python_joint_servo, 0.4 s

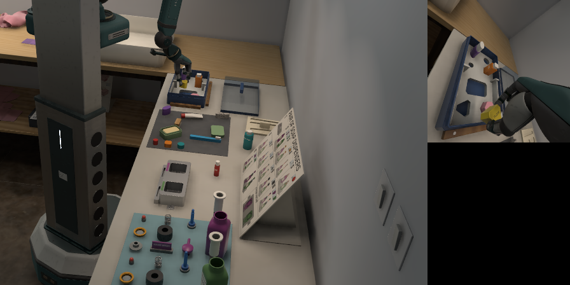R joints 27 61 130 -49 -22, 414 -182 113, -5 -22 -97, 98 -18 -1, 20, tips 11 20 125, 16 64 124, 7 45 63. Torso joints 838. Base. Camera -1315 -1311 1026, 76 41 -51, 53 -84 10
arm.servo_j([0.478, 1.060, 2.275, -0.862, -0.380])
arm.gripper.move(0.020)
arm.move_thumb(0.011, 0.020, 0.125)
arm.move_index(0.016, 0.064, 0.124)
arm.move_middle(0.007, 0.045, 0.063)
torso.move(0.838)
base.move(0.000, 0.000, 0.000)

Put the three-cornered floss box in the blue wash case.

arm.servo_j([0.398, 1.237, 2.157, -0.920, -0.349])
arm.gripper.move(0.004)
arm.move_thumb(0.013, 0.033, 0.122)
arm.move_index(0.018, 0.053, 0.121)
